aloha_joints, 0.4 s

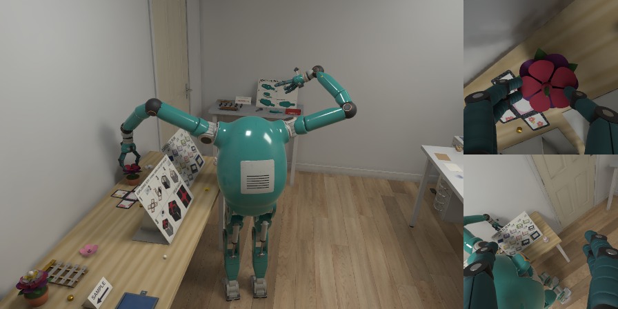R joints 94 132 -38 120 -13 66 -92, 273 -234 553, 43 76 -50, 66 -64 -40, 126, tips 0 -75 146, 12 74 147, -12 74 147. L joints 44 129 -86 91 -49 53 -94, 159 703 127, -6 3 -100, 57 -82 -6, 62, tips 0 44 146, 12 -35 147, -12 -36 146. Torso joints 469. Base. Camera -1773 354 1068, 90 -12 -42, -13 -99 1
[0.771, 2.246, -1.507, 1.591, -0.854, 0.920, -1.643, 0.49, 0.000, 0.044, 0.146, 0.012, -0.035, 0.147, -0.012, -0.036, 0.146, 1.638, 2.299, -0.656, 2.092, -0.230, 1.146, -1.602, 1.00, 0.000, -0.075, 0.146, 0.012, 0.074, 0.147, -0.012, 0.074, 0.147, 0.469, 0.000, 0.000, 0.000]

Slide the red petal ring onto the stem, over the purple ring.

[0.766, 2.229, -1.517, 1.590, -0.856, 0.896, -1.639, 0.37, 0.000, 0.040, 0.146, 0.012, -0.032, 0.146, -0.012, -0.032, 0.146, 1.638, 2.299, -0.656, 2.092, -0.230, 1.146, -1.603, 1.00, 0.000, -0.075, 0.146, 0.012, 0.074, 0.147, -0.012, 0.074, 0.147, 0.469, 0.000, 0.000, 0.000]
